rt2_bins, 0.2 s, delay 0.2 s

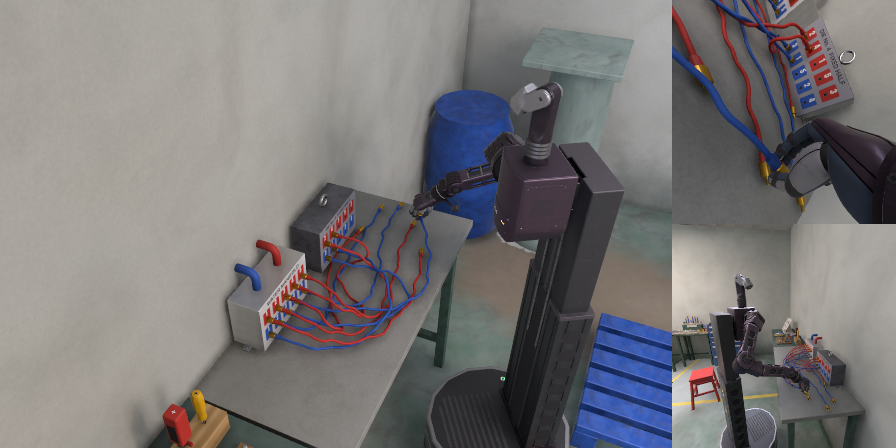R 233 -463 59, 5 -33 -94, 100 5 4, 12, tips 12 25 104, 21 48 106, 6 51 105, -8 34 48, -18 34 43. Base. Camera 683 1366 1508, -6 -78 -62, -99 10 -3

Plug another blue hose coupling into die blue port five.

0 158 137 127 128 130 157 255 128 128 128 128 128 128 128 128 128 128 128 128 128 128 128 128 128 128
